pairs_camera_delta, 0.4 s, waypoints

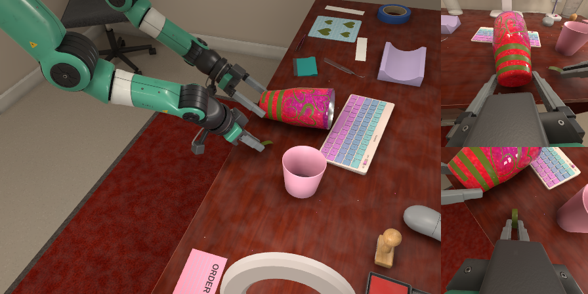R 92 -7 910, 61 34 71, 42 63 -66, 12. L 126 -116 1000, 80 60 1, -42 57 -71, 76. Base. Camera 675, -7 -70 -71

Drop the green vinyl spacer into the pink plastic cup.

R: position x=+6 y=-39 z=-75 rotation rx=+1.5 ry=+8.0 rz=+1.2 grip=-3 | L: position x=+0 y=+0 z=-1 rotation rx=+0.0 ry=+0.1 rz=+0.0 grip=-10 | base forward=+0 left=+0 turn_left=+0.0
